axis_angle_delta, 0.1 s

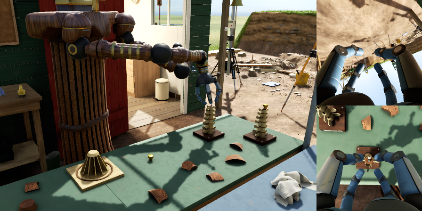R 718 191 234, 33 -20 -92, -91 -34 -25, 48, tips 0 -34 178, 33 0 179, 0 34 179, -34 0 179. L 430 851 305, 38 66 -64, -92 34 -20, 48, tips 0 34 179, 34 0 179, 0 -34 179, -34 0 179. Base. Camera 1078 -1436 769, -38 87 -33, 92 40 0

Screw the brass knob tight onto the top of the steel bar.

right position: -2.4 -2.1 2.3; rotation: -0.59 -0.81 0.00 3.4; gripper: 4.4; thumb: 0.0 0.2 0.0; index: -0.2 0.0 -0.1; middle: 0.0 -0.2 -0.1; ring: 0.3 0.0 -0.1
left position: 0.0 0.0 0.0; gripper: 4.9; thumb: 0.0 0.0 0.0; index: 0.0 0.0 0.0; middle: 0.0 0.0 0.0; ring: 0.1 0.0 0.0
base: 0.0 0.0 0.0
